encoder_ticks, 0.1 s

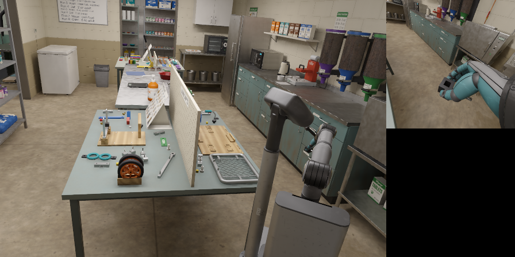R joints 2 -16 0 102 10 49 30, 461 52 242, 21 45 -87, 90 -43 0, 23, tips 13 20 105, 18 56 105, 4 56 105. Torso joints 417. Base. Camera -953 67 831, 84 38 -38, 44 -89 8
2066,1872,2046,3205,2163,2604,2393,23,13,20,105,18,56,105,4,56,105,417,0,0,2048

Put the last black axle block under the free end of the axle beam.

2066,1871,2046,3205,2162,2604,2394,8,15,35,100,17,46,102,4,50,103,417,-28,30,2038
